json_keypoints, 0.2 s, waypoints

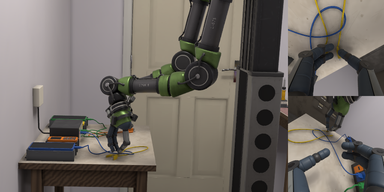R 433 -91 913, 16 96 -22, 75 3 66, 23, tips 0 -21 129, 12 19 131, -12 19 130. L 427 110 857, 10 -7 -99, -66 74 -12, 8, tips 0 13 144, 12 -13 146, -12 -12 146. Base. Camera 393 1727 1347, -4 -98 -17, -100 3 3
{"right": {"points": [413.9, -206.1, 939.6, 416.7, -91.2, 899.2, 449.1, -90.1, 927.4], "thumb": [0.0, -21.0, 129.4], "index": [11.5, 19.4, 130.8], "middle": [-11.5, 18.9, 130.4]}, "left": {"points": [415.9, 118.1, 975.9, 418.1, 120.3, 855.1, 436.8, 99.2, 858.4], "thumb": [0.0, 12.9, 143.8], "index": [11.5, -12.8, 145.7], "middle": [-11.5, -12.4, 145.6]}, "base": [0.0, 0.0, 0.000]}

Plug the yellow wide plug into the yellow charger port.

{"right": {"points": [413.7, -206.2, 939.6, 416.4, -91.2, 899.3, 448.9, -90.1, 927.5], "thumb": [0.0, -20.2, 129.5], "index": [11.5, 18.6, 130.6], "middle": [-11.5, 18.6, 130.9]}, "left": {"points": [422.5, 114.0, 962.9, 417.0, 119.8, 842.4, 434.4, 97.7, 843.8], "thumb": [0.0, 11.9, 143.8], "index": [11.5, -11.8, 145.7], "middle": [-11.5, -11.4, 145.6]}}
